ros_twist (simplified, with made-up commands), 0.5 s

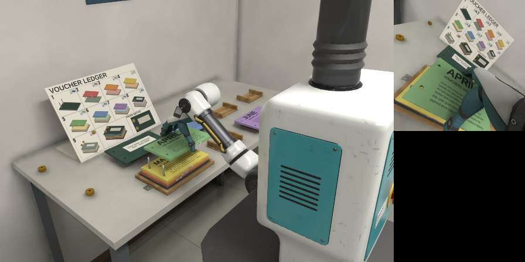R 570 -247 107, 3 3 -100, 100 0 3, 96, tips 15 -23 118, 21 114 119, 4 113 122, -13 113 119, -27 104 102. Base. Camera -133 445 651, 59 -67 -45, -76 -65 -2

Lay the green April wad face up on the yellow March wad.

twist: {linear: {x: 0.001, y: 0.029, z: -0.025}, angular: {x: 0.00, y: -0.01, z: 0.01}}
gripper: {position: 0.096}
thumb: {thumb_x: -0.001, thumb_y: -0.006, thumb_z: 0.000}
index: {index_x: 0.000, index_y: 0.003, index_z: 0.000}
middle: {middle_x: -0.001, middle_y: 0.002, middle_z: 0.000}
ring: {ring_x: 0.000, ring_y: 0.000, ring_z: 0.000}
little: {little_x: 0.000, little_y: 0.000, little_z: 0.000}
cmd_vel: {linear: {x: 0.000, y: 0.000}, angular: {z: 0.000}}
